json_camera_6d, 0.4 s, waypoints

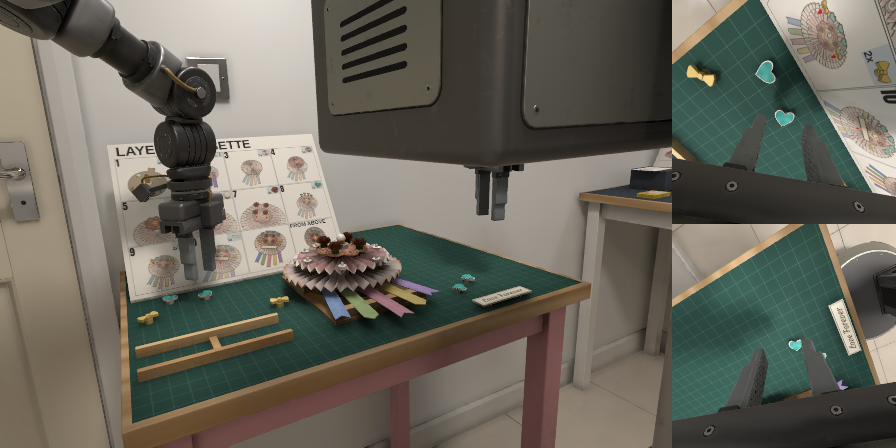R 270 -23 740, 5 97 23, 21 21 -95, 38. L -231 75 720, 4 97 22, 33 -22 92, 38. Base. Camera 279, -5 -97 -22
{"right": {"position": [0.270, -0.023, 0.740], "rotation": [0.977, -0.091, 0.193, 0.209, 0.212, -0.955], "gripper": 0.038}, "left": {"position": [-0.231, 0.075, 0.720], "rotation": [-0.942, -0.032, 0.334, 0.333, -0.221, 0.917], "gripper": 0.038}, "base": [0.000, 0.000, 0.000]}

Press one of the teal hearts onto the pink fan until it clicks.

{"right": {"position": [0.270, -0.023, 0.740], "rotation": [0.977, -0.091, 0.194, 0.209, 0.212, -0.955], "gripper": 0.038}, "left": {"position": [-0.229, 0.096, 0.725], "rotation": [-0.942, -0.030, 0.335, 0.332, -0.233, 0.914], "gripper": 0.038}, "base": [0.000, 0.000, 0.000]}
